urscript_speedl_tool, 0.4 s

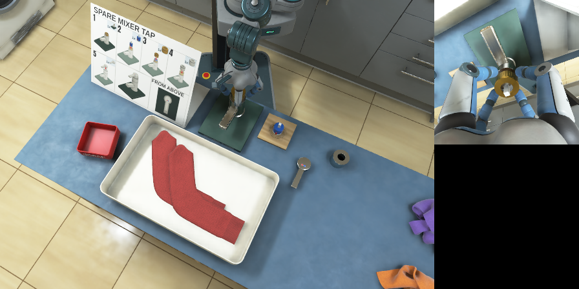R 69 916 574, 0 100 0, 9 0 100, 55, tips 0 -37 158, 37 0 157, 0 37 157, -37 0 158. Base. Camera 1057, 0 92 39, 100 0 0

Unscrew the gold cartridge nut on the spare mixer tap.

speedl(in_tool([0.000, 0.000, 0.000, 0.00, 0.00, -0.16]), a=5)
rq_move(187)
set_thumb([0.000, 0.018, 0.000])
set_index([-0.013, 0.000, 0.000])
set_middle([0.000, -0.015, 0.000])
set_ring([0.021, 0.000, 0.000])
set_base([0.000, 0.000, 0.000])
